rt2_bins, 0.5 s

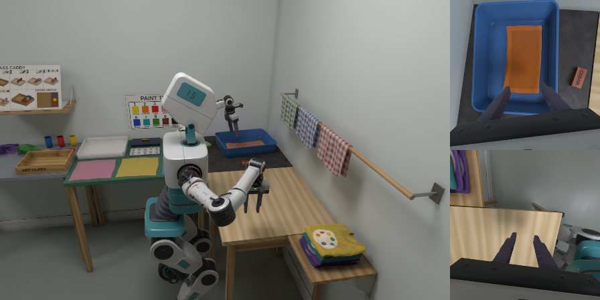R 330 -271 132, 1 14 -99, -100 9 0, 47. L 434 601 156, 22 10 -97, 27 -96 -4, 80. Base. Camera -34 -1416 1024, 18 88 -44, 98 -18 2

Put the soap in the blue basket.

0 128 128 128 128 128 128 162 79 163 128 129 112 140 69 128 128 128
